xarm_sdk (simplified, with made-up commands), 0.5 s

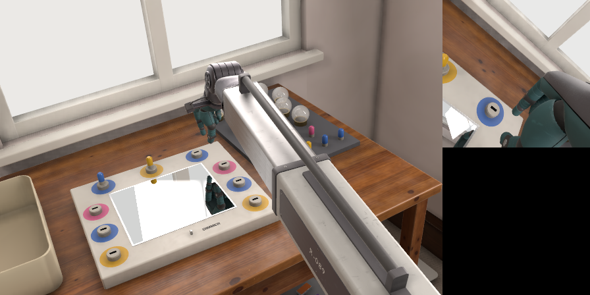R 770 -429 896, 1 -1 -100, 91 -41 2, 12, tips 15 26 122, 15 69 123, 7 36 86, -8 31 78, -18 32 70. Base. Camera -5 374 1566, 57 -62 -54, -78 -62 -10
arm.set_servo_cartesian([770.1, -429.4, 895.9, 179.0, 0.3, 65.7])
arm.set_gripper_position(107)
arm.move_thumb(14.9, 25.8, 122.0)
arm.move_index(14.9, 69.4, 123.0)
arm.move_middle(6.7, 35.7, 86.5)
arm.move_ring(-8.4, 31.0, 78.2)
arm.move_little(-18.3, 32.3, 70.4)
base.move(0.0, 0.0, 0.0)

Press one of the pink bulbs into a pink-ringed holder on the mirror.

arm.set_servo_cartesian([680.2, -506.0, 892.9, 179.7, 0.5, 66.7])
arm.set_gripper_position(105)
arm.move_thumb(14.9, 26.1, 122.1)
arm.move_index(14.6, 69.3, 122.9)
arm.move_middle(6.7, 35.8, 86.6)
arm.move_ring(-8.4, 30.8, 77.2)
arm.move_little(-17.9, 32.0, 70.5)
